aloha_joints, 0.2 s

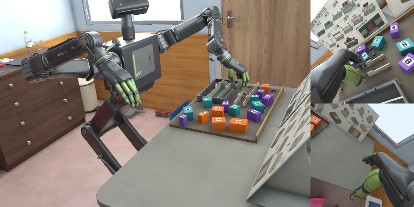R joints 34 107 -8 110 102 -74 18, 377 -442 251, 0 0 -100, 100 0 0, 96, tips 15 -12 123, 21 106 124, 4 106 125, -13 107 122, -28 104 102. L joints 121 42 -124 115 63 -64 90, 516 184 89, 5 2 -100, -98 -17 -5, 16, tips 15 -31 125, 24 -62 125, 7 -63 125, -10 -40 66, -21 -40 59. Torso joints 339. Camera 1075 -1122 658, -58 70 -41, 79 60 -10
[2.105, 0.731, -2.162, 2.005, 1.098, -1.126, 1.576, 0.17, 0.015, -0.031, 0.125, 0.024, -0.062, 0.125, 0.007, -0.063, 0.125, -0.010, -0.040, 0.066, -0.021, -0.040, 0.059, 0.598, 1.862, -0.142, 1.925, 1.788, -1.296, 0.309, 1.00, 0.015, -0.012, 0.123, 0.021, 0.106, 0.124, 0.004, 0.106, 0.125, -0.013, 0.107, 0.122, -0.028, 0.104, 0.102, 0.339]

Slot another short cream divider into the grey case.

[2.083, 0.738, -2.173, 1.998, 1.064, -1.063, 1.543, 0.17, 0.015, -0.032, 0.125, 0.024, -0.062, 0.125, 0.007, -0.063, 0.125, -0.010, -0.040, 0.066, -0.021, -0.040, 0.059, 0.596, 1.863, -0.139, 1.923, 1.789, -1.297, 0.309, 1.00, 0.015, -0.012, 0.123, 0.021, 0.106, 0.124, 0.004, 0.106, 0.125, -0.013, 0.107, 0.122, -0.028, 0.104, 0.102, 0.339]
